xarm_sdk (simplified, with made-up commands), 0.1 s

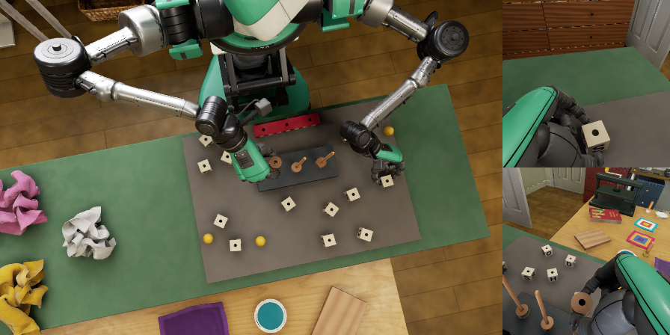R 491 -39 1033, -3 49 -87, 100 9 1, 14, tips 16 25 124, 16 63 126, 7 45 62, -10 43 56, -22 42 51. L 567 296 836, 60 3 -80, 7 -100 1, 27, tips 15 -18 124, 15 -75 126, 6 -44 74, -10 -40 66, -21 -39 60. Base. Camera 602 -119 1865, -13 3 -99, 19 98 0
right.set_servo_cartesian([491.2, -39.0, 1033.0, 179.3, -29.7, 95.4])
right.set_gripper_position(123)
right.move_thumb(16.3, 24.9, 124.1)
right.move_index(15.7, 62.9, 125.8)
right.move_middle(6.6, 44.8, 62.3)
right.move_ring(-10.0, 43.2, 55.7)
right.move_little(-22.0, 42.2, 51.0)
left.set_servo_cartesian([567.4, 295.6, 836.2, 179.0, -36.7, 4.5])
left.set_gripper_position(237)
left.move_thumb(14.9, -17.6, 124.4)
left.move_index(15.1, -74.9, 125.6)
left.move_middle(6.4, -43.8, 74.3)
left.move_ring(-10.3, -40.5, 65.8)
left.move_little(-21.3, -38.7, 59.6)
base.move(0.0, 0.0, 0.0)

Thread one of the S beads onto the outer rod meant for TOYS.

right.set_servo_cartesian([490.8, -34.7, 1028.7, 179.3, -29.8, 95.3])
right.set_gripper_position(0)
right.move_thumb(17.2, 36.7, 121.2)
right.move_index(17.4, 50.8, 122.4)
right.move_middle(6.5, 44.8, 62.2)
right.move_ring(-10.1, 43.3, 55.6)
right.move_little(-21.6, 42.2, 51.1)
left.set_servo_cartesian([573.3, 296.0, 828.3, 179.0, -36.7, 4.4])
left.set_gripper_position(185)
left.move_thumb(14.9, -21.6, 124.4)
left.move_index(15.1, -69.9, 125.6)
left.move_middle(6.4, -44.0, 73.9)
left.move_ring(-10.4, -40.5, 65.8)
left.move_little(-21.0, -38.7, 59.6)
base.move(-0.1, -0.1, 0.0)
